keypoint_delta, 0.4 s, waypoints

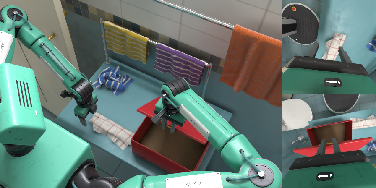R 86 1027 565, -6 99 -9, -86 -1 51, 24. L -252 1219 729, -1 100 0, 45 1 89, 70. Base. Camera 1328, -1 82 57, 100 1 0

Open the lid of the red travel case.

R504491506493501503506501496 L500500500 B500500500
